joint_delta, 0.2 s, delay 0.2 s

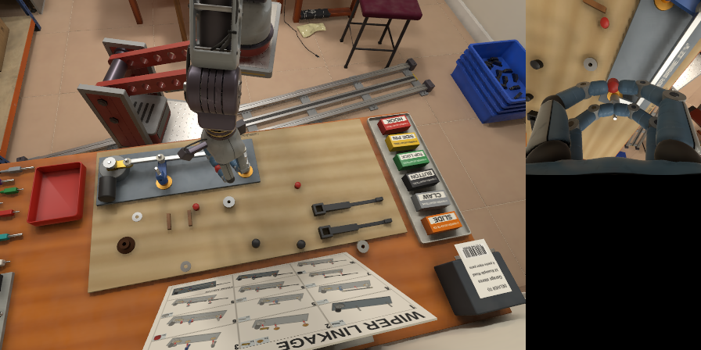R joints 88 27 114 1 39 140, 315 -494 905, 1 0 -100, -66 75 -1, 10, tips 18 -13 130, 18 13 130, -18 6 131, -18 -5 131. Torso joints 381. Base. Camera 405 -813 1508, 0 46 -89, 99 11 5

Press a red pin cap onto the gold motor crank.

R637498496495508500490t500508496i500488494m500487492r500513492 B500500500
